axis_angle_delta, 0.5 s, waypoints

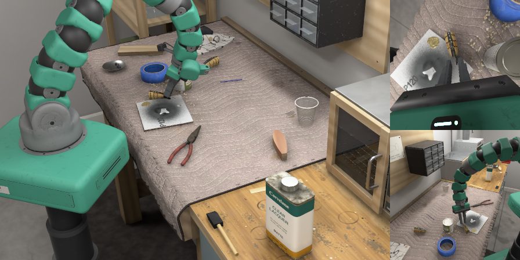R 518 -119 38, 0 43 -90, 100 2 1, 16. Camera -1072 -898 980, 78 34 -53, 36 -93 -7

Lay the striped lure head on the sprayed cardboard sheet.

position: 5.7 -1.3 6.9; rotation: -0.43 -0.54 0.72 23.4; gripper: 2.4
